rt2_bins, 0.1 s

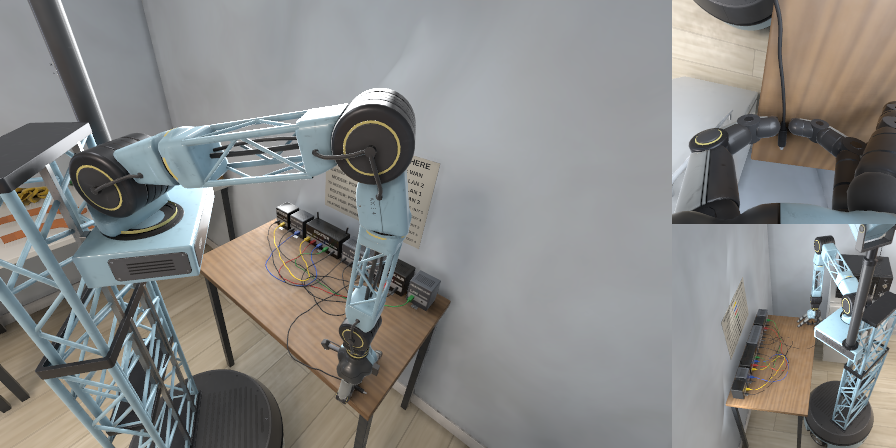R 521 -195 6, 2 3 -100, 68 73 3, 10, tips 0 -17 158, 30 125 157, 0 16 160, -30 124 157. Base. Camera 323 -640 881, 22 81 -55, 97 -23 5

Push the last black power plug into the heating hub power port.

0 128 128 128 128 128 128 249 128 129 128 128 128 128 128 127 128 128 128 128 128 128 128
